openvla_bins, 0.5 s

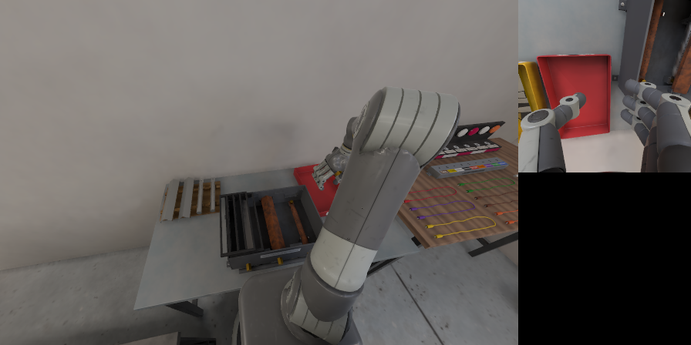R 321 41 805, -14 70 70, -97 2 -22, 65, tips 0 -45 176, 30 43 178, 0 43 178, -30 43 178. Base. Camera 788, 0 -70 -72

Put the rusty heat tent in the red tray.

79 137 97 128 128 128 109 128 128 128 128 128 128 128 128 128 128 128 128 128 128 128
